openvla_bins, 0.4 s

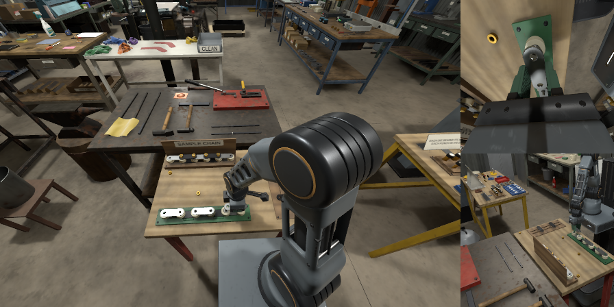R 23 206 670, 0 67 75, 5 75 -66, 28. Base. Camera 724, 0 -66 -75

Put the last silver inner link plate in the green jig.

124 137 138 128 129 129 47 128 128 128
